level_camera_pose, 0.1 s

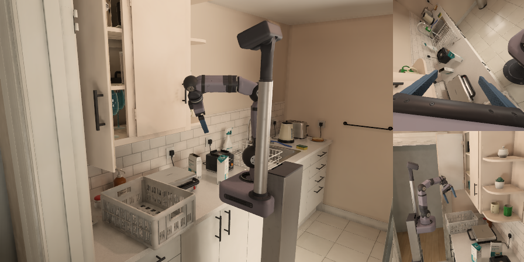R 40 254 1424, 24 73 65, 13 64 -76, 128. Camera 782, 0 21 98, 100 0 0
R510564606524573565513564424128

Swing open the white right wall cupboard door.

R509565608521582554471558424128
